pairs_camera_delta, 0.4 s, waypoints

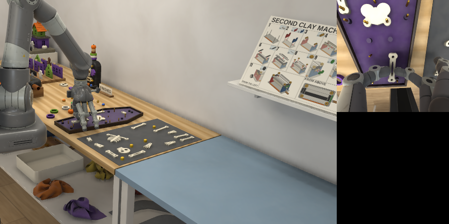R -416 38 2030, -8 94 33, 58 31 -75, 7, tips 0 -17 158, 30 110 167, 0 13 161, -30 110 167. Base. Camera 786, 7 -94 -34

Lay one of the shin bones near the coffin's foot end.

position x=+0 y=+4 z=+2 grip=-7 thumb thumb_x=+0 thumb_y=+2 thumb_z=-2 index index_x=+0 index_y=+0 index_z=+0 middle middle_x=+0 middle_y=-3 middle_z=-2 ring ring_x=+0 ring_y=+0 ring_z=+0 | base forward=+0 left=+0 turn_left=+0.0
